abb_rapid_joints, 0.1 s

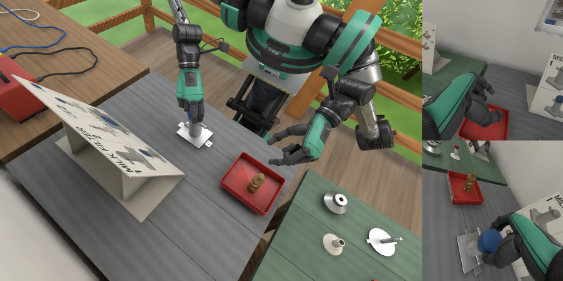R joints 138 48 -128 119 97 -38 23, 475 -82 985, -2 2 -100, 73 69 -1, 49, tips 14 14 124, 24 78 125, 6 79 125, -10 42 58, -22 41 53. L joints 35 48 -9 134 43 -85 87, 509 185 1064, 35 -60 -72, -86 -51 0, 25, tips 15 -19 124, 15 -74 125, 6 -44 74, -10 -40 66, -22 -39 60. Torso joints 229. Base. Camera 825 174 1480, -49 -26 -83, -58 81 9
T_ROB_R: MoveAbsJ [137.6,48.4,-127.9,118.6,97.1,-38.0,23.2], vmax, fine, tool0;
T_ROB_R: g_MoveTo 49.1;
T_ROB_R: Set_thumb [14.4,14.5,124.4];
T_ROB_R: Set_index [24.1,78.5,125.1];
T_ROB_R: Set_middle [5.9,78.8,125.3];
T_ROB_R: Set_ring [-10.1,42.1,58.1];
T_ROB_R: Set_little [-21.7,41.1,52.6];
T_ROB_L: MoveAbsJ [35.3,47.6,-8.5,133.6,43.5,-85.5,86.6], vmax, fine, tool0;
T_ROB_L: g_MoveTo 25.0;
T_ROB_L: Set_thumb [15.1,-19.1,124.0];
T_ROB_L: Set_index [15.2,-74.3,125.3];
T_ROB_L: Set_middle [6.0,-43.8,73.9];
T_ROB_L: Set_ring [-10.0,-40.0,65.7];
T_ROB_L: Set_little [-21.8,-38.7,59.9];
Set_torso [228.9];
Set_base [0.0,0.0,0.0];

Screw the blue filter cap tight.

T_ROB_R: MoveAbsJ [136.9,46.3,-124.6,123.1,78.6,-48.5,58.9], vmax, fine, tool0;
T_ROB_R: g_MoveTo 34.4;
T_ROB_R: Set_thumb [16.6,26.2,122.7];
T_ROB_R: Set_index [23.2,73.0,124.5];
T_ROB_R: Set_middle [5.9,72.7,124.3];
T_ROB_R: Set_ring [-10.1,42.5,57.0];
T_ROB_R: Set_little [-21.7,41.5,51.5];
T_ROB_L: MoveAbsJ [35.6,47.6,-8.5,133.7,43.6,-85.7,86.7], vmax, fine, tool0;
T_ROB_L: g_MoveTo 24.8;
T_ROB_L: Set_thumb [15.3,-18.5,123.9];
T_ROB_L: Set_index [15.2,-74.0,125.5];
T_ROB_L: Set_middle [5.7,-43.8,74.1];
T_ROB_L: Set_ring [-10.1,-40.2,65.3];
T_ROB_L: Set_little [-21.5,-38.6,59.9];
Set_torso [227.9];
Set_base [-0.1,0.0,0.0];
